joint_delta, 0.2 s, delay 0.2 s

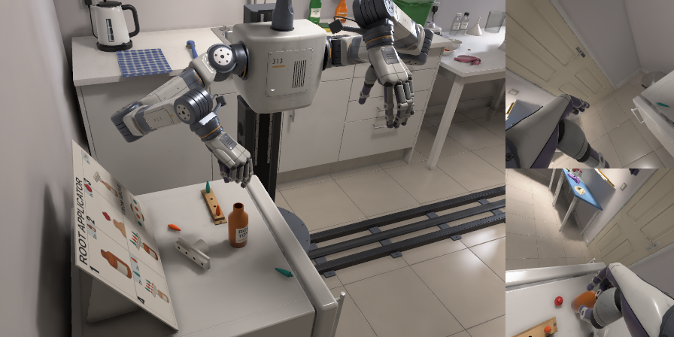R joints 42 63 -20 110 86 -83 -12, 504 -312 1010, 0 0 -100, 71 70 0, 17, tips 15 24 124, 15 70 125, 7 43 74, -9 40 66, -21 39 60. L joints 109 8 -71 68 67 -98 56, 625 -17 1226, 0 0 -100, -100 0 0, 96, tips 15 12 123, 21 -106 124, 4 -106 125, -13 -107 122, -28 -104 102. Torso joints 658. Base. Camera 1301 -581 1638, -76 30 -57, 35 94 3

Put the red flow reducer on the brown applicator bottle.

R483465485455565482306500t500500500i500500500m500500500r500500500l500500500
